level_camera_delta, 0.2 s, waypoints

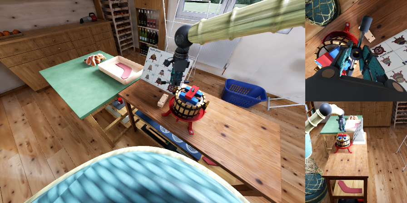R 134 369 495, -1 100 1, -4 -1 100, 29. Camera 1376, 0 74 67, 100 0 0

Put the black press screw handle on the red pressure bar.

R540472475499516500490
